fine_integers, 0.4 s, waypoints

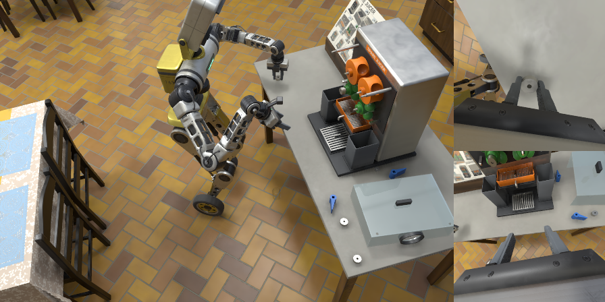R 480 -214 336, 54 36 -76, 56 -83 0, 60. L 348 346 51, 1 0 -100, 100 -2 1, 31. Base. Camera 668 -1230 1538, -25 55 -80, 96 26 -12
48031,-21383,33648,-26535,-8129,-9718,6013,34755,34583,5087,22402,21958,118,3073,0,0,0

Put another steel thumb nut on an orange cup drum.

48020,-21391,33658,-26534,-8128,-9719,6013,41866,26541,15487,20544,21462,5578,0,-1,-1,0
